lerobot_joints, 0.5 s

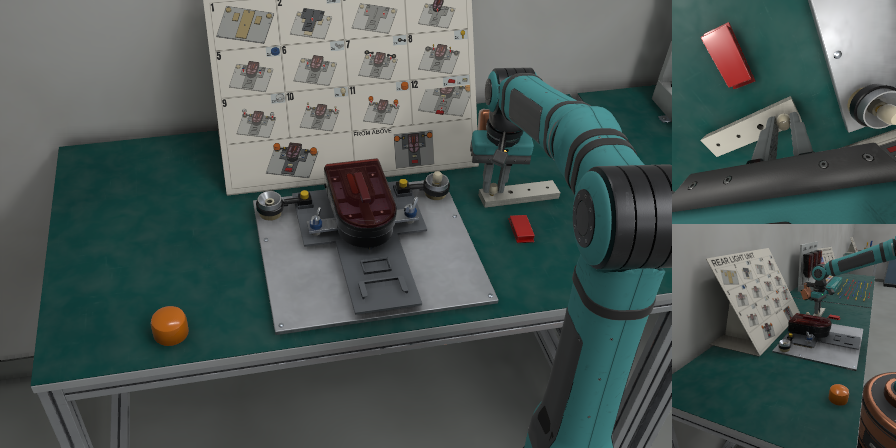R joints 10 1 112 0 67 4, 632 -103 39, 0 0 -100, 25 97 0, 18. Base. Camera -447 483 1035, 71 -17 -68, -23 -97 1
{"j1.pos": 10.3, "j2.pos": 0.9, "j3.pos": 111.7, "j4.pos": 0.1, "j5.pos": 67.5, "j6.pos": 4.3, "grip.pos": 16, "forward.pos": 0.0, "left.pos": 0.0, "turn_left.pos": 0.0}

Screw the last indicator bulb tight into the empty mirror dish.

{"j1.pos": 7.8, "j2.pos": 0.9, "j3.pos": 106.1, "j4.pos": 0.1, "j5.pos": 72.7, "j6.pos": -4.3, "grip.pos": 14, "forward.pos": 0.0, "left.pos": -0.1, "turn_left.pos": 0.0}
